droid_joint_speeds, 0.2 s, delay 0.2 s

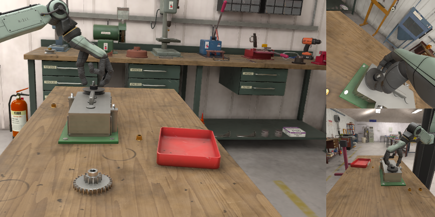R joints 34 6 102 -22 -78 37, 478 -345 133, 0 0 -100, 31 -95 0, 42, tips 20 25 149, 31 87 150, 8 87 150, -14 48 80. Torso joints 833. Base. Camera -639 -775 364, 95 15 -26, 17 -98 6

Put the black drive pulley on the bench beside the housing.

[0.00, 0.00, -0.01, 0.00, 0.02, 0.01, 0.63, 0.000, 0.000, 0.000, 0.000, 0.000, 0.000, 0.000, 0.000, 0.000, 0.000, 0.000, 0.000, 0.000, 0.000, 0.000, 0.00]
